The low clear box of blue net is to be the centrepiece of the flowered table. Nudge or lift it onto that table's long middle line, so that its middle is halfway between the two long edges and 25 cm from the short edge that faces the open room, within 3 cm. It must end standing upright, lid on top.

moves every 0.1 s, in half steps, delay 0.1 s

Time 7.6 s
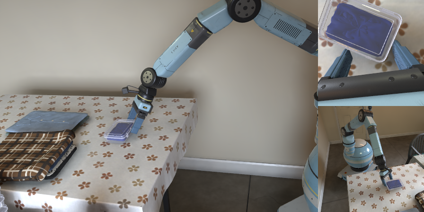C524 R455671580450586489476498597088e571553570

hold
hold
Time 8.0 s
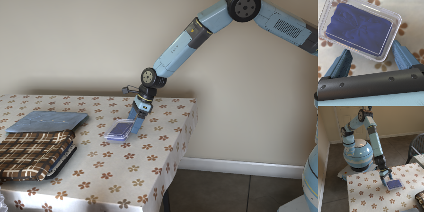C524 R456671580450586489476498597088e571553570

R548436523
R548418517
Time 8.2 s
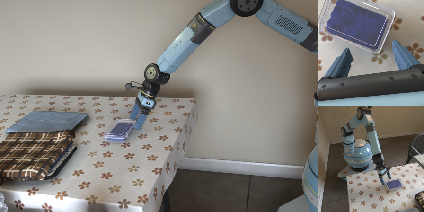C524 R460667583449585489476498597089e574548572

R545402515
R537406510
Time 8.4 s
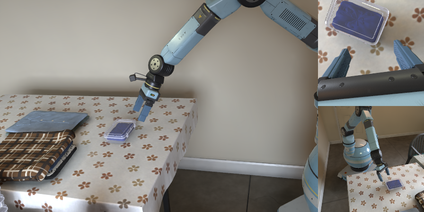C524 R465658585449585489476498597094e579541573

R528422505
R518446504
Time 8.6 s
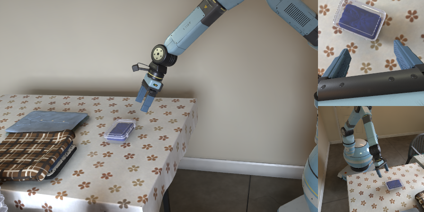C524 R469648585449585489476498597094e585535572

R508470499
hold
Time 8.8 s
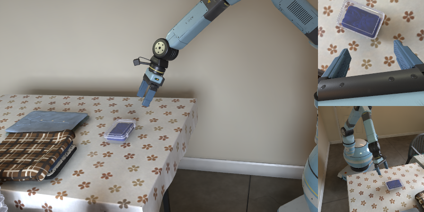C524 R470644586449585489475498597094e589531571

hold
hold
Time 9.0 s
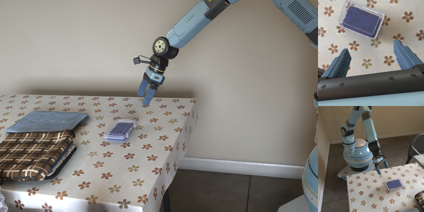C524 R470643586449586489476498597094e590531571

R500498500
hold
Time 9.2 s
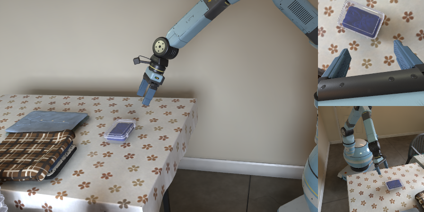C524 R470643586449586489476498597094e590531571

R500498502
hold
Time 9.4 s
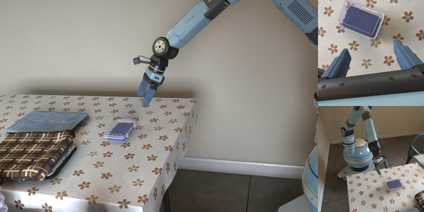C524 R470643586449586489476498597094e590531571

R500498500
hold
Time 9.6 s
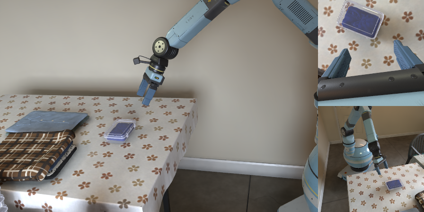C524 R470643586449586489476498597094e589531571

hold
hold
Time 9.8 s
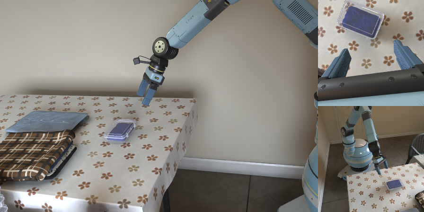C524 R470644586449586489476498597094e589531571

hold
hold
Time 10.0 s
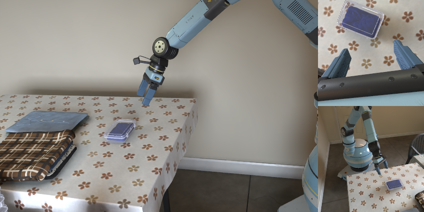C524 R470644586449586489476498597094e589531571

hold
hold
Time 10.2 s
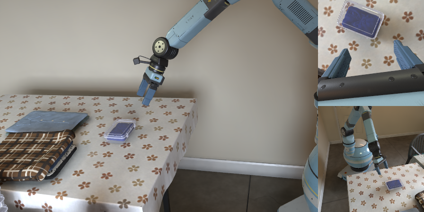C524 R470644586449586489476498597094e589531571

hold
hold
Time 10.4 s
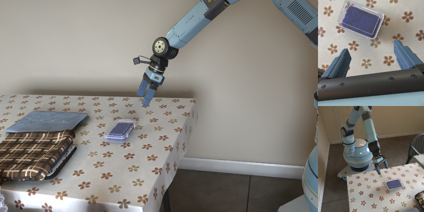C524 R470643586449586489476498597094e589531571

hold
hold
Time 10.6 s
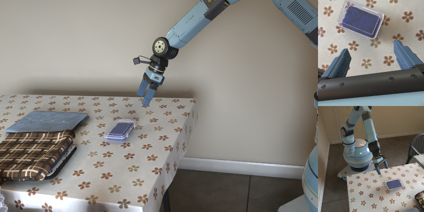C524 R470643586449586489476498597094e589531571

hold
hold
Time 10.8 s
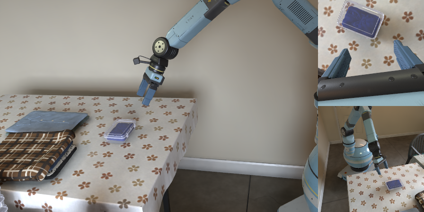C524 R470643586449586489476498597094e589531571

hold
hold
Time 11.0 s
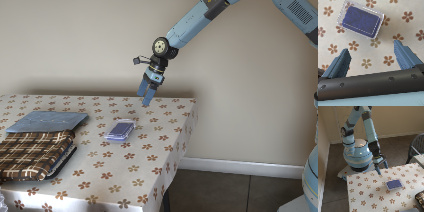C524 R470643586449586489476498597094e589531571

done
